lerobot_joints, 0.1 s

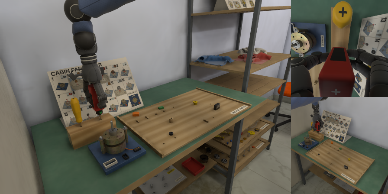R joints 92 6 -112 70 -70 9 154, 872 71 140, -1 0 -100, 100 2 -1, 35, tips 0 -32 158, 15 26 160, -15 26 160. Torso joints 895. Base. Camera 193 267 445, 78 -50 -39, -56 -82 -7
{"j1.pos": 91.7, "j2.pos": 5.9, "j3.pos": -112.4, "j4.pos": 70.1, "j5.pos": -69.7, "j6.pos": 8.9, "j7.pos": 154.2, "grip.pos": 23, "thumb_x.pos": 0.0, "thumb_y.pos": -32.0, "thumb_z.pos": 158.5, "index_x.pos": 15.2, "index_y.pos": 25.7, "index_z.pos": 159.5, "middle_x.pos": -15.2, "middle_y.pos": 25.6, "middle_z.pos": 159.9, "t1.pos": 894.9, "forward.pos": 0.0, "left.pos": 0.0, "turn_left.pos": 0.0}

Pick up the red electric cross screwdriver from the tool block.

{"j1.pos": 93.5, "j2.pos": 6.2, "j3.pos": -111.9, "j4.pos": 71.3, "j5.pos": -70.8, "j6.pos": 10.0, "j7.pos": 154.7, "grip.pos": 13, "thumb_x.pos": 0.0, "thumb_y.pos": -9.1, "thumb_z.pos": 147.1, "index_x.pos": 15.2, "index_y.pos": 6.0, "index_z.pos": 150.5, "middle_x.pos": -15.2, "middle_y.pos": 4.9, "middle_z.pos": 150.6, "t1.pos": 892.6, "forward.pos": 0.0, "left.pos": -0.1, "turn_left.pos": 0.0}
